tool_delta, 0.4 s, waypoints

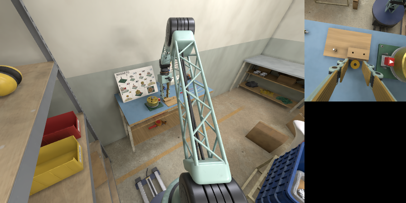R 138 708 943, 8 98 -16, -87 -1 -50, 50. Base. Camera 744, 0 64 77, 100 0 0

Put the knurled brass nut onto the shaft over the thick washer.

R500500503500500500460 B500500500
